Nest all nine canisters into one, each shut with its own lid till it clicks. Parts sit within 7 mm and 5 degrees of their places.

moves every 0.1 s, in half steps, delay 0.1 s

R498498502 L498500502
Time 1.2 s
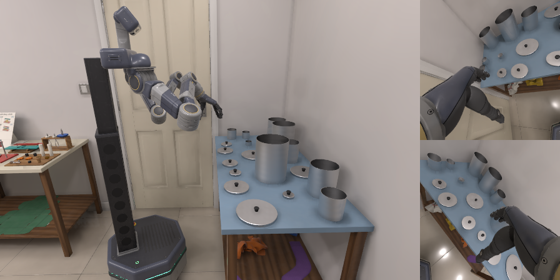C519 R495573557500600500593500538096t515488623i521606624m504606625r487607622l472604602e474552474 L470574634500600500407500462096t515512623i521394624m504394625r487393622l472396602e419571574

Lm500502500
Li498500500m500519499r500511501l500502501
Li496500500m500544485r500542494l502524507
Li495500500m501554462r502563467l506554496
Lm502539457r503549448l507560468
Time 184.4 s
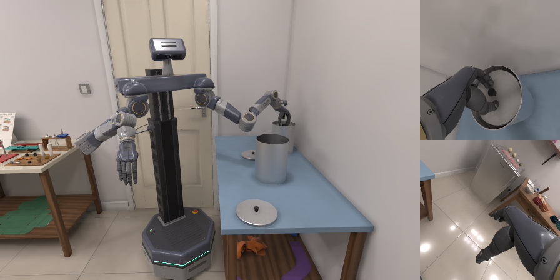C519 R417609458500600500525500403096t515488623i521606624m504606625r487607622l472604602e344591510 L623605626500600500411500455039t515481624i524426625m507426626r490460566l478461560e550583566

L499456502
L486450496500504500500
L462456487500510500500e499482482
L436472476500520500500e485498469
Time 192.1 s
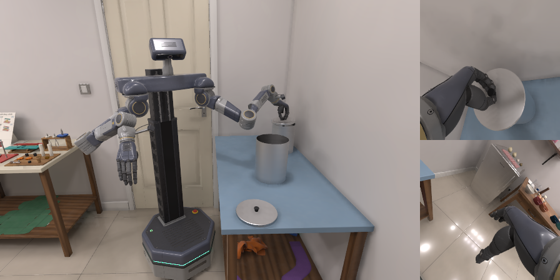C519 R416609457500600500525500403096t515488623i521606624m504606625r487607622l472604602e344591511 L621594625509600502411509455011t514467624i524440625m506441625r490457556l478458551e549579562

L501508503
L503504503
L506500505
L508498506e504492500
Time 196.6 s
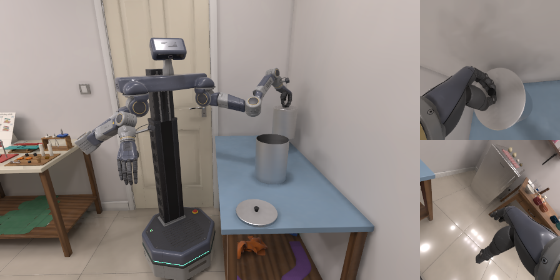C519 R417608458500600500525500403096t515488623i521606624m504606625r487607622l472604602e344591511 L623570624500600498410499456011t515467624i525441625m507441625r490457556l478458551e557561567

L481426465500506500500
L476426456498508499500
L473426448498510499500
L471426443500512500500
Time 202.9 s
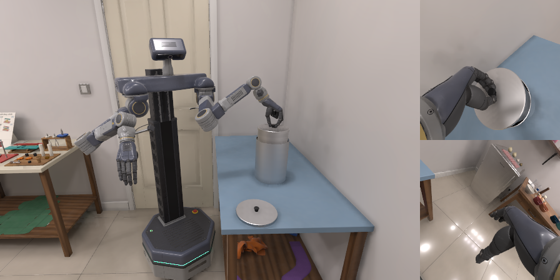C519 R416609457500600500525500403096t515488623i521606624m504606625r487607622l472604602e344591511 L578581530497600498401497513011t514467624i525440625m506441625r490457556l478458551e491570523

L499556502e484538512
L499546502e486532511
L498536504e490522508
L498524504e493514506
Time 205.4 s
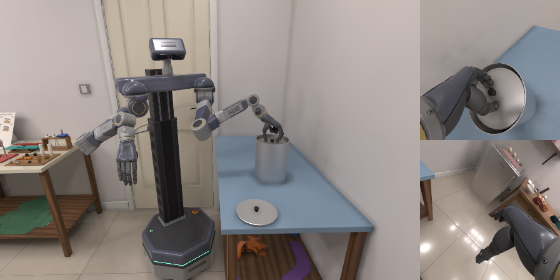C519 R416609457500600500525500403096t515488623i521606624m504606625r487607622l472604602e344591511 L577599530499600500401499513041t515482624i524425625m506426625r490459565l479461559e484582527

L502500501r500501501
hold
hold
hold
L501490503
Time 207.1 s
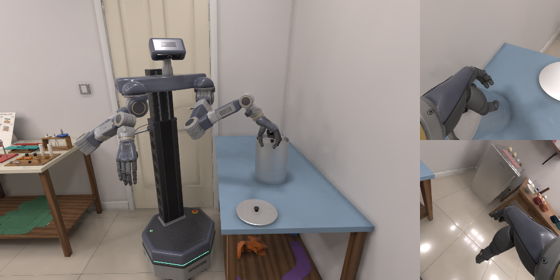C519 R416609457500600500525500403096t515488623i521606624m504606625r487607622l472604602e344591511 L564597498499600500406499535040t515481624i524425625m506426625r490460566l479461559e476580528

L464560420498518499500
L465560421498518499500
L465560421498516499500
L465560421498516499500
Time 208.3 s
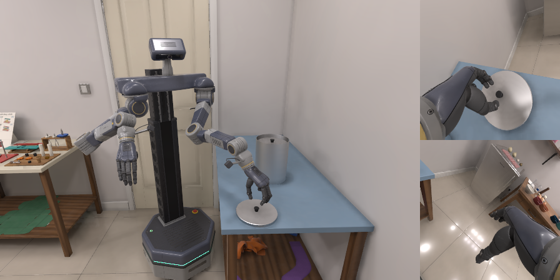C519 R416609457500600500525500403096t515488623i521606624m504606625r487607622l472604602e344591511 L544639451500600501424499565040t515481624i524425625m506426625r490460566l479461559e478588532

L501534503
L501522503
L501514503
L501508503
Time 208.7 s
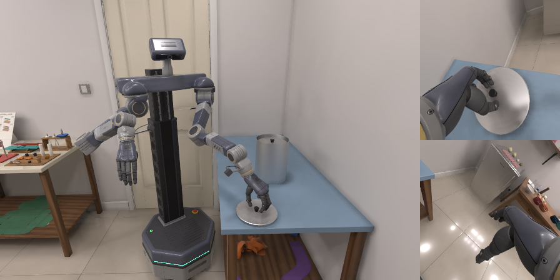C519 R416609457500600500525500403096t515488623i521606624m504606625r487607622l472604602e344591511 L543646451500600500424500565040t515481624i524425625m506426625r490460566l479461559e480591533

hold
hold
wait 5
L500500504t500492500i500507500m500508500
L500502504t500489500i500511500m500511500
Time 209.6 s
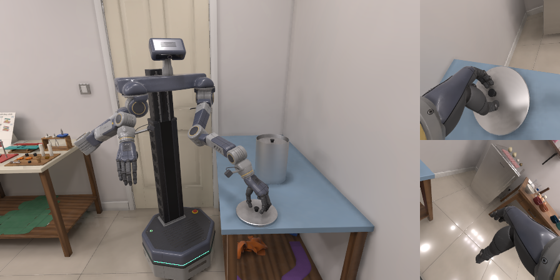C519 R416609457500600500525500403096t515488623i521606624m504606625r487607622l472604602e344591511 L544647451500600500424500565039t515481624i524426625m506426625r490460566l479461559e480592533

Lt500489500i500511500m500511500
Lt500490500i500511500m500510500
Lt500497500i500504500m500504500
Lt500501500i499500500m500501500
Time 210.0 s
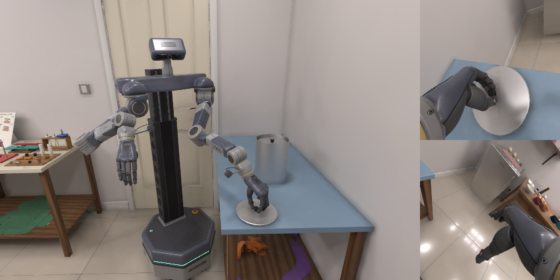C519 R416609457500600500525500403096t515488623i521606624m504606625r487607622l472604602e344591511 L543647451500600500424500565015t515469625i524439626m506439626r490460566l479461559e480592533

L501492503t500494498i499502499m500502498r500500499
L501482503t501486495i499505498m500506497r500500497l501499498
L499466502t502482494i499508497m500508496
L500454504t501484495r500500497l501500497e489482491
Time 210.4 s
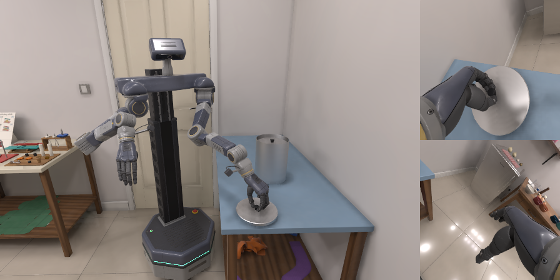C519 R416609457500600500525500403096t515488623i521606624m504606625r487607622l472604602e344591511 L544645451500600500424500565013t516467624i524439625m506439625r490460564l479461558e480592533

L507440519i499508498m500508497r500500497l500500497e482480492
L513428530500498500500i499506499r500500497
L520422544500496500500t499487495i500501500r500500497l500500498
L525416553500494500500t498489496i500501499r500499497l500499498
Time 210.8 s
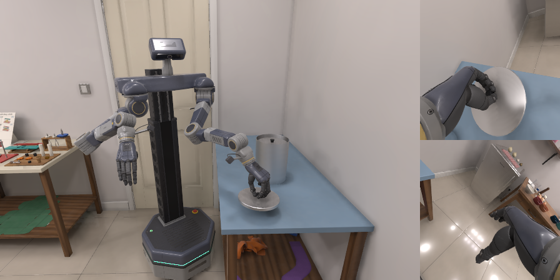C519 R416609457500600500525500403096t515488623i521606624m504606625r487607622l472604602e344591511 L545631455500600500423500564005t518463623i523446623m507440625r490460560l479461555e476588532

L528414559500494500500t497490497i500502499m499509497l500499498
L528414559502494501500e492472488
L528414559502494501500r500499498l500499498e497466483
L528414559500494500500e501466483
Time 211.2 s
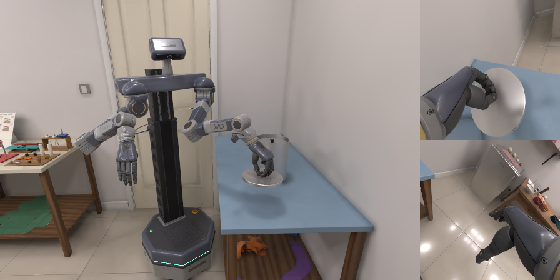C519 R416609457500600500525500403096t515488623i521606624m504606625r487607622l472604602e344591511 L551613467500600500420500560003t518462623i523448622m506440625r490459558l479460553e473584530

L528414559500492500500
L528416561502492501500t496490496m500509496r499499499l500499499
L531422567502492501500
L533430572500492500500
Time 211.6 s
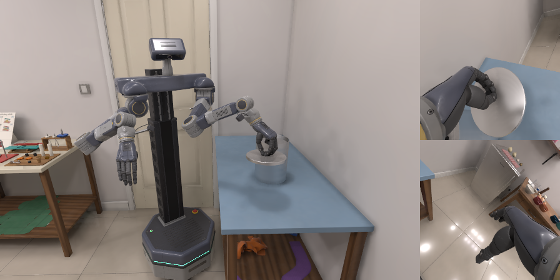C519 R416609457500600500525500403096t515488623i521606624m504606625r487607622l472604602e344591511 L557594480500600500417500556003t518462623i523448622m506440625r490458556l478458551e474577527

L540448582500492500500e521474487
L543468590500490500500e524480491
L545482595500490500500e529490493
L546488597500490500500e536494494
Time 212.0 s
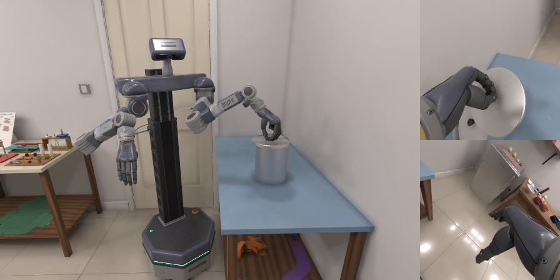C519 R416609457500600500525500403096t515488623i521606624m504606625r487607622l472604602e344591511 L566584498500600500413500550003t518462623i523448622m506440625r490458556l478458551e479572524

L546490597500490500500t495496498i500498501m499507497r500499500e542494495
L545490595502490501500t494500500i500495502m500505499e548490495
L542492591502490501500e547490497
L538494585500490500500t497497499m500504499e547490499
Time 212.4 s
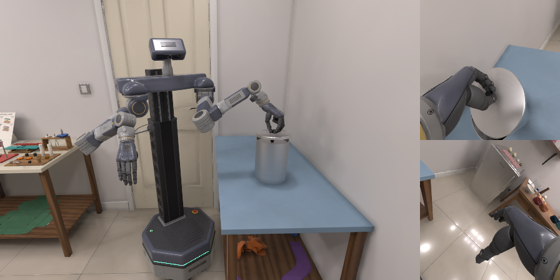C519 R416609457500600500525500403096t515488623i521606624m504606625r487607622l472604602e344591510 L576582519499600500410500543007t515466624i523445624m506441625r490457556l478458551e488570523

L534496570500492500500t498494498i501500500e539494500
L526500555500494500500t499492497i500501500m500504498e532496501
L516506533500496500500t499491497i500502499m500505497
L508514517
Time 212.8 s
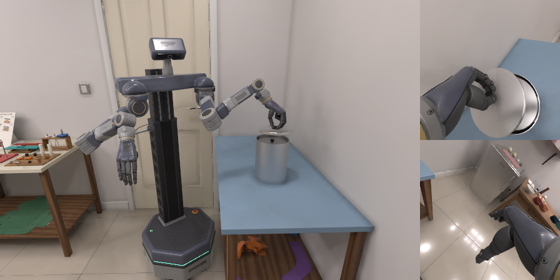C519 R416609457500600500525500403096t515488623i521606624m504606625r487607622l472604602e344591511 L583582532499600499407500538007t515465623i523445624m507441625r490457556l478458551e497568523

L503514508i500501500
L500508504t498497499i500498501m499504499
hold
L499502502t498496499
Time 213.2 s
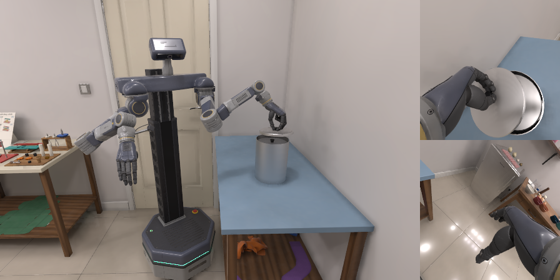C519 R416609457500600500525500403096t515488623i521606624m504606625r487607622l472604602e344591511 L583585533499600500407500538007t515465623i523445624m506441625r490457556l478458551e498569524

Lt498496499
Lt499494498m500505498
Lt499496499m500504499
Lt499495498m500504498
L497498501t499492498i500501500m500505498
L485502493498500495500t499494498i501500500
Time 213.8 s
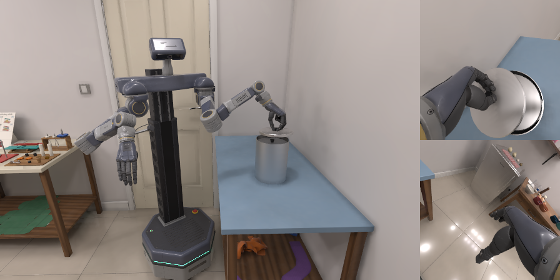C519 R416609457500600500525500403096t515488623i521606624m504606625r487607622l472604602e344591511 L583585533500600500407500538007t515465623i523445624m506441625r490457556l478458551e497570524

L469508486495500491500t499493498i500501500
L463510481495500491500t499492498m500506498
L466510483495500491500
L480512491
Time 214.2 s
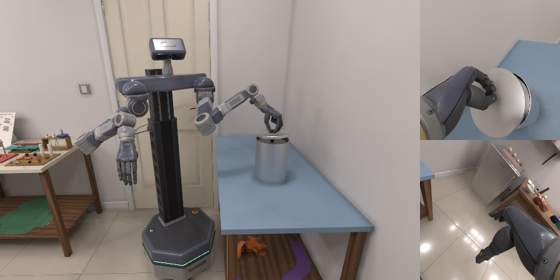C519 R416609457500600500525500403096t515488623i521606624m504606625r487607622l472604602e344591511 L577587529505600497408506538006t516464624i523446624m507441625r490457556l478458551e489574524

L494514499m499506497
L501512503
L501510503e494500499
L504504500
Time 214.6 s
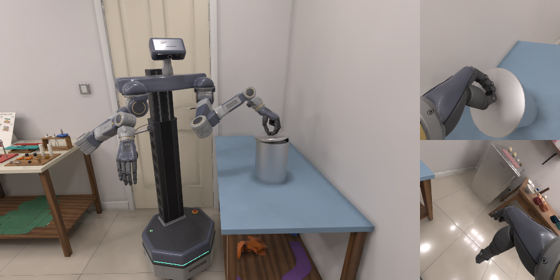C519 R416609457500600500525500403096t515488623i521606624m504606625r487607622l472604602e344591511 L575590529507600496408508537005t516464624i523446624m506441625r490457556l478458551e485578526

L509500500t498498499i500498500m500504498
L512498499
L512500499
L509504500501500503500t498495498
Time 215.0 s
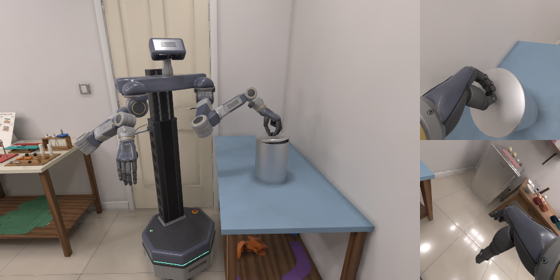C519 R416609457500600500525500403096t515488623i521606624m504606625r487607622l472604602e344591511 L577590528507600496408507538007t515466624i523445623m506442624r490457556l478458551e486577525

L508506501504500506500t499491497i500501500m500504498
L507508503505500509500t499489497m500505498
L505508502503498508500t500488496i500503499m499506497
L502506505501498507500t500487496i500503499m499508497
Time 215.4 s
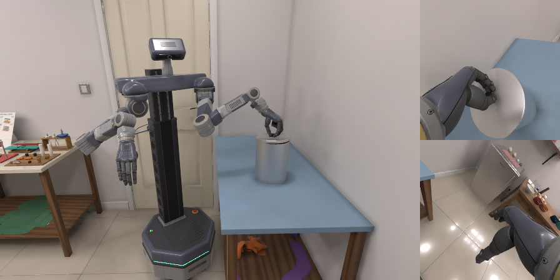C519 R416609457500600500525500403096t515488623i521606624m504606625r487607622l472604602e344591511 L578592527501600499407502538006t515465624i523446623m507442625r490457556l478458551e488576525

L499504506t500487495m499508496
Lt500487496i500502500m500510496
Lt498494498i500499501m500508497
L498502504t499493497i499500500
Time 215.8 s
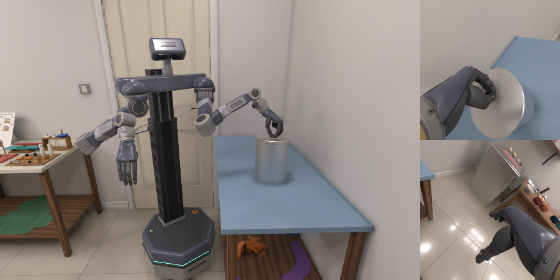C519 R416609457500600500525500403096t515488623i521606624m504606625r487607622l472604602e344591511 L578592527499600499407500537000t517459622i523448623m506443624r490457556l478458551e489575525

Lt499492497i500501500
Lt499490496i500502499m499508497
L500506504
L500512504t499492497
L498516505
L498520505t499493498i500501500m500506498
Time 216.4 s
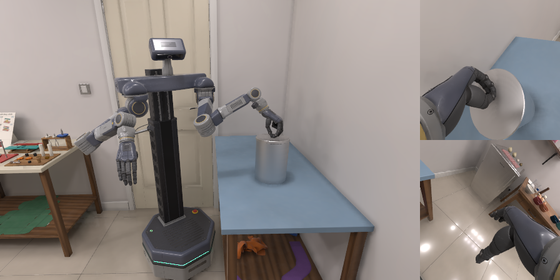C519 R416609457500600500525500403096t515488623i521606624m504606625r487607622l472604602e344591511 L578592527500600498407501537000t518458622i523448623m506444624r490457556l478458551e489576525

L499524506t499494498
L499528506503500503500
L499534506
L499538506t498495498
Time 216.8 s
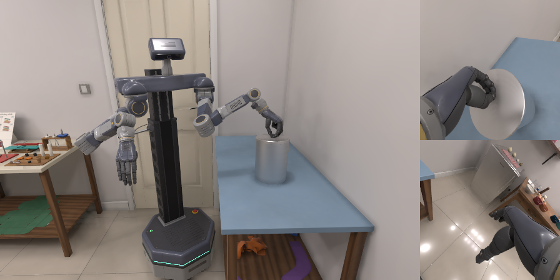C519 R416609458500600500525500403096t515488623i521606624m504606625r487607622l472604602e344591511 L578593527501600498407502537000t518458622i523448623m506444624r490457556l478458551e489576525

L504502502500500500500
hold
hold
Lt499494498
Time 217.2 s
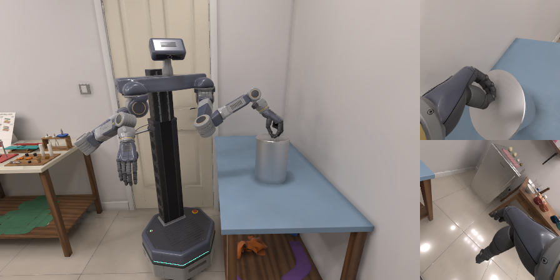C519 R417609457500600500525500403096t515488623i521606624m504606625r487607622l472604602e344591510 L579592527501600498407502538000t518458622i523449623m506446624r490457556l478458551e489577525

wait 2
Lt499496499
L500508504t498498500i500500501m500503499
L500512504t498499500i500499501m500502499
L500518504t498500500
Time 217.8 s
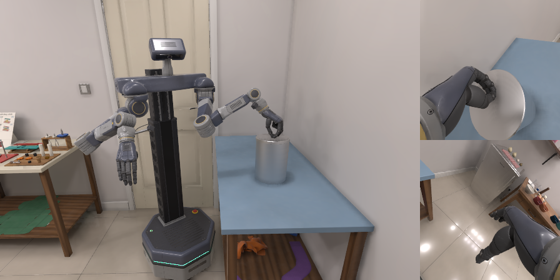C519 R416609457500600500525500403096t515488623i521606624m504606625r487607622l472604602e344591511 L578592527502600498407502537000t518458622i523448623m506446624r490457556l478458551e489577525

L502522505t498501501i500498501m500501500l501500501
L502528505t498503501r500501502l501501502
L502532505i500497501r500501503l501501503
L502538505t498504501m500500501r500501503l500501503
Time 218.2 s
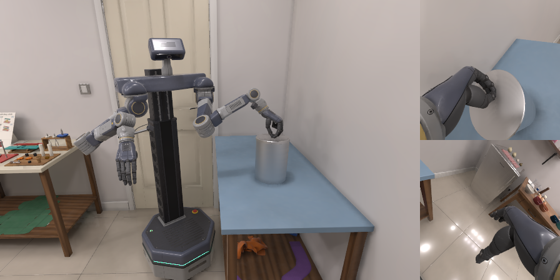C519 R416609458500600500525500403096t515488623i521606624m504606625r487607622l472604602e344591510 L578592527503600497407504537000t517458622i523448623m506446624r490457557l478458551e489577526

L502542505t498504502r500501503l500501503
L502546505t498501501i500498501m500501500
L506504501500500500500t499498500i500500501m500503499r500500499l501500499
Lr500499497
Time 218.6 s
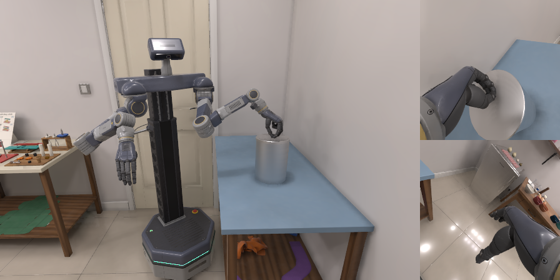C519 R416609458500600500525500403096t515488623i521606624m504606625r487607622l472604602e344591510 L578593527504600496407505537000t517458622i523448623m506445624r490459561l478460555e489578526

R504498500 Ll501499498
Lt499497499m500503499r500499497l500499498
Li500502499
Lt498497499l500499498
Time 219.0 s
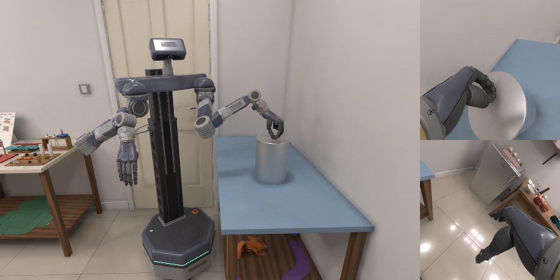C519 R417609457500600500525500403096t515488623i521606624m504606625r487607622l472604602e344591510 L579593526503600496407504538000t518458622i523447624m506448624r490458558l479459553e488578526

hold
Lt498500500i500501500m499501500
Lt498502501i500500501m500500501r500500501l500501501
L500502504t498503501i500499500r500501502l501501503
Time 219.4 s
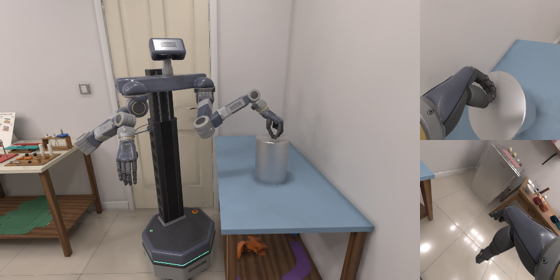C519 R416609457500600500525500403096t515488623i521606624m504606625r487607622l472604602e344591511 L579593526503600496407505538000t517458622i523447624m506447624r490457556l478458551e488578526

L500506504r500501504l501501503
L500510504r500501504l501501503
L500514504t498503501i500500501r500501503l500501503
L500518504m500499500r500501503
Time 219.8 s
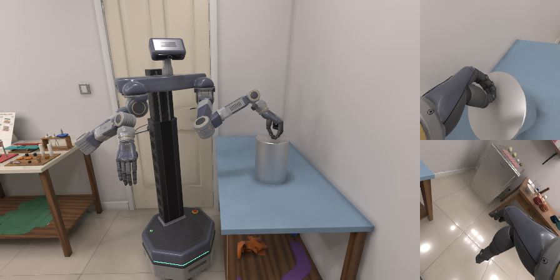C519 R416609457500600500525500403096t515488623i521606624m504606625r487607622l472604602e344591511 L579593526504600496407505538000t517459623i523446624m507448625r490459560l479459554e488579526

L500524504l500501502
L500528504r500500502
L502532505
L502536505l500500501
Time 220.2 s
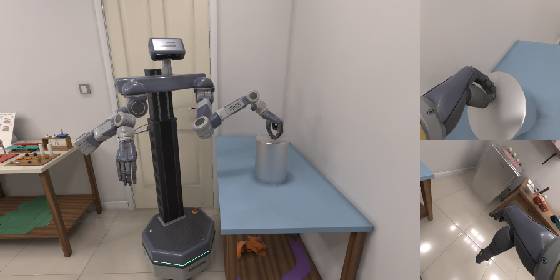C519 R416609457500600500525500403096t515488623i521606624m504606625r487607622l472604602e344591510 L579594526505600495407507537000t517459623i523446625m507447624r490460563l478461557e488580526

L502540505
L502546505r500500501
L502550505
L506504501500500500500
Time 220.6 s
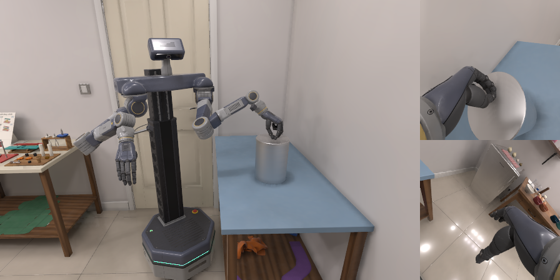C519 R416609458500600500525500403096t515488623i521606624m504606625r487607622l472604602e344591510 L579594526506600494408508537000t518459623i523446625m507447624r490459564l478461558e488580527

L507504499501500503500
R504498500 Lt497504502i500497500m500496501
Lt498501501
hold
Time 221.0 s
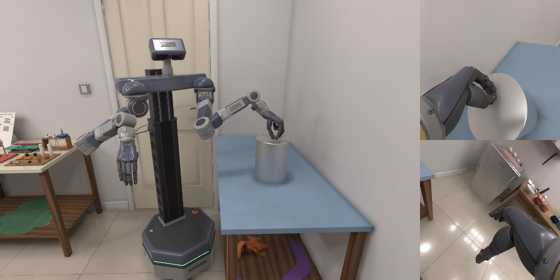C519 R417609457500600500525500403096t515488623i521606624m504606625r487607622l472604602e344591510 L580593525505600494407507537001t517462624i523445625m507446625r490459565l478461558e488580526

Lt498503500
L503506503502500501500t498510501i500495500m500495500r500500502l501500502
L503508503508500506500t497520500i500487500m500487500
L501508503510500511500t497527500i500484500m500483500
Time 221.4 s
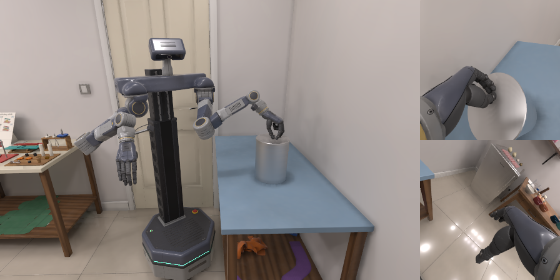C519 R416609457500600500525500403096t515488623i521606624m504606625r487607622l472604602e344591510 L580594525505600495407507537004t517461623i523442625m507442625r490459565l479461559e488580526

L501506503507500508500t496529500m500486500
Lt497524500i501490500m500489500
L501504503i501491500
L501500503t500502501i500496501m500499501r500500499
